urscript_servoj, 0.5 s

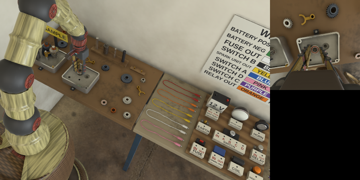R joints -12 10 32 104 0 34 16, 504 104 65, -1 -1 -100, -5 -100 1, 35. Torso joints 172. Base. Camera -192 -467 1169, 56 18 -81, 50 -85 16
servoj([-0.2179, 0.1663, 0.5582, 1.8215, -0.0077, 0.5990, 0.2756])
rq_move(188)
set_torso([0.172])
set_base([0.000, 0.000, 0.0000])

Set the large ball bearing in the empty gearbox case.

servoj([-0.2190, 0.1752, 0.5686, 1.8226, -0.0081, 0.5785, 0.2771])
rq_move(255)
set_base([0.000, 0.000, 0.0001])
